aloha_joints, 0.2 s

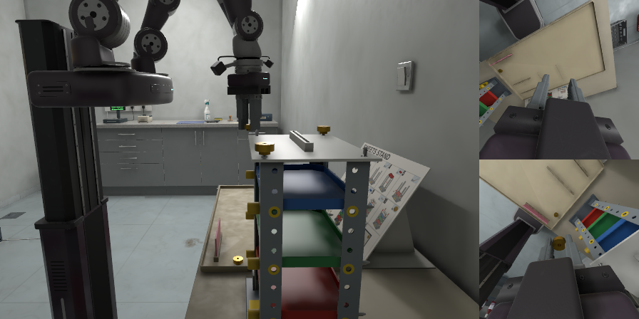R joints -7 18 30 110 0 20 -43, 383 -145 370, 1 0 -100, 77 -64 1, 26. L joints 19 20 16 113 0 30 126, 386 302 420, 0 0 -100, 57 82 0, 39. Torso joints 981. Base. Camera 368 -927 444, -1 98 -20, 100 1 -1
[0.331, 0.352, 0.287, 1.976, -0.006, 0.528, 2.204, 0.41, -0.131, 0.320, 0.528, 1.927, 0.008, 0.353, -0.757, 0.27, 0.981, 0.000, 0.000, 0.000]

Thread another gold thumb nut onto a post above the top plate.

[0.329, 0.353, 0.286, 1.974, -0.007, 0.528, 2.207, 0.41, -0.060, 0.246, 0.493, 1.960, 0.005, 0.440, -1.317, 0.00, 0.981, 0.000, 0.000, 0.000]
